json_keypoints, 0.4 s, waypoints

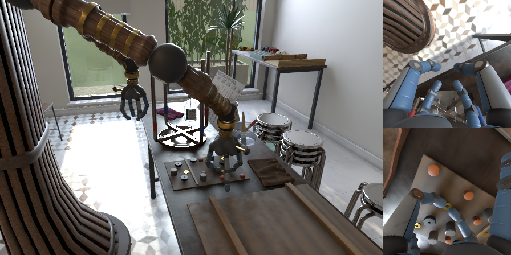R 719 -216 8, 0 0 -100, -97 26 0, 14, tips 0 -17 162, 144 0 159, 0 17 162, -145 0 158. L 392 293 109, 0 0 -100, -27 96 0, 52, tips 0 36 179, 36 0 179, 0 -35 179, -36 0 179. Base. Camera 301 -1199 685, 24 88 -40, 96 -26 1
{"right": {"points": [718.7, -216.2, 127.5, 735.2, -220.3, 7.5, 702.0, -211.4, 7.5], "thumb": [0.0, -16.6, 161.9], "index": [144.4, -0.2, 158.9], "middle": [-0.2, 17.4, 162.0], "ring": [-145.1, -0.3, 158.5]}, "left": {"points": [391.1, 293.4, 229.0, 382.0, 328.0, 108.9, 401.4, 258.7, 109.0], "thumb": [0.0, 36.1, 179.2], "index": [35.8, 0.2, 178.9], "middle": [-0.5, -35.4, 178.5], "ring": [-35.6, 0.0, 178.7]}, "base": [0.0, 0.0, 0.000]}

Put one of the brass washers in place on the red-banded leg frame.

{"right": {"points": [718.9, -216.1, 139.5, 728.5, -218.4, 19.5, 709.1, -213.2, 19.5], "thumb": [0.0, -13.9, 160.9], "index": [131.3, -0.2, 169.0], "middle": [-0.3, 13.4, 159.9], "ring": [-132.9, -0.3, 168.0]}, "left": {"points": [391.0, 293.2, 229.1, 381.9, 328.1, 109.1, 401.4, 258.5, 109.2], "thumb": [0.0, 36.2, 179.2], "index": [35.7, 0.2, 179.0], "middle": [-0.5, -35.7, 178.7], "ring": [-35.4, -0.1, 178.8]}, "base": [-0.1, 0.0, 0.000]}
